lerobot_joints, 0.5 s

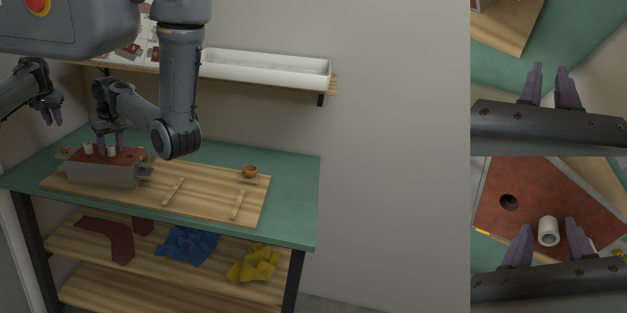R joints 1 0 -54 96 -11 -88 11, 283 105 120, 9 12 -99, -80 60 0, 48. L joints -23 -8 14 123 15 -82 -13, 334 348 160, 28 9 -96, -32 95 0, 22. Torso joints 772. Base. Camera -598 -504 651, 86 19 -47, 24 -97 5
{"right_j1.pos": 0.6, "right_j2.pos": -0.3, "right_j3.pos": -53.5, "right_j4.pos": 96.0, "right_j5.pos": -10.9, "right_j6.pos": -88.0, "right_j7.pos": 11.4, "right_grip.pos": 51, "left_j1.pos": -22.7, "left_j2.pos": -8.0, "left_j3.pos": 14.4, "left_j4.pos": 123.5, "left_j5.pos": 15.5, "left_j6.pos": -82.0, "left_j7.pos": -13.4, "left_grip.pos": 24, "t1.pos": 771.6, "forward.pos": 0.0, "left.pos": 0.0, "turn_left.pos": 0.0}

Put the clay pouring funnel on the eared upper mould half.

{"right_j1.pos": -2.6, "right_j2.pos": 1.2, "right_j3.pos": -47.8, "right_j4.pos": 105.6, "right_j5.pos": -9.7, "right_j6.pos": -94.9, "right_j7.pos": 11.2, "right_grip.pos": 79, "left_j1.pos": -22.7, "left_j2.pos": -8.0, "left_j3.pos": 14.4, "left_j4.pos": 123.5, "left_j5.pos": 15.4, "left_j6.pos": -82.0, "left_j7.pos": -13.4, "left_grip.pos": 24, "t1.pos": 771.6, "forward.pos": 0.1, "left.pos": -0.2, "turn_left.pos": 0.0}
